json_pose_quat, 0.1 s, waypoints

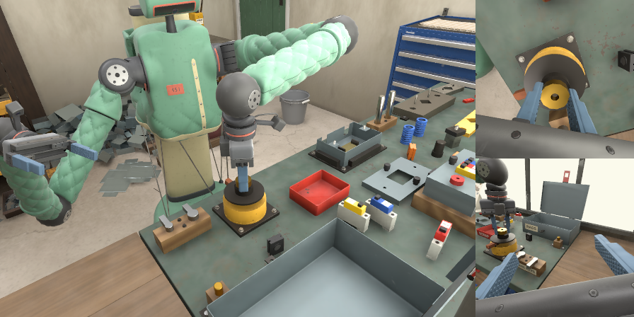R 732 -401 206, 78 62 -7, 61 -73 31, 110. L 829 -57 99, 0 -1 -100, 93 -38 0, 35. Base. Camera 1376 -282 539, -78 31 -54, 40 91 -6
{"right": {"position": [0.732, -0.401, 0.206], "rotation": [0.122, -0.645, -0.346, -0.670], "gripper": 0.110}, "left": {"position": [0.829, -0.057, 0.099], "rotation": [0.002, 0.830, 0.558, -0.002], "gripper": 0.035}, "base": [0.000, 0.000, 0.000]}

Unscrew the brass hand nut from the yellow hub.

{"right": {"position": [0.732, -0.400, 0.206], "rotation": [0.121, -0.645, -0.347, -0.671]}, "left": {"position": [0.830, -0.057, 0.099], "rotation": [-0.002, 0.690, 0.724, -0.001], "gripper": 0.047}}
